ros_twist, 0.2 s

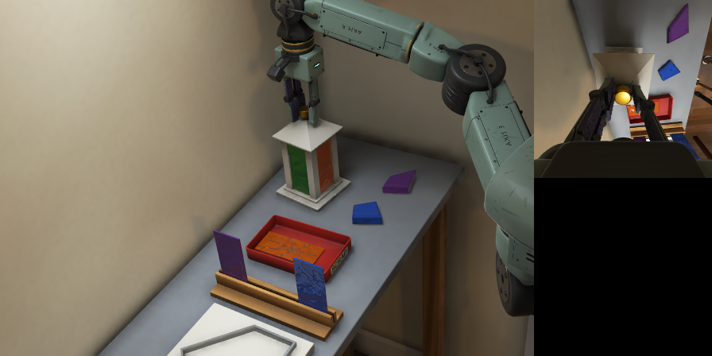R 834 -112 200, 1 0 -100, -99 -12 -1, 30. Base. Camera -152 734 988, 65 -48 -59, -66 -74 -12

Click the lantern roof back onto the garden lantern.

twist: {linear: {x: 0.000, y: 0.000, z: 0.000}, angular: {x: 0.00, y: 0.00, z: 0.00}}
gripper: {position: 0.040}
cmd_vel: {linear: {x: 0.000, y: 0.000}, angular: {z: 0.00}}
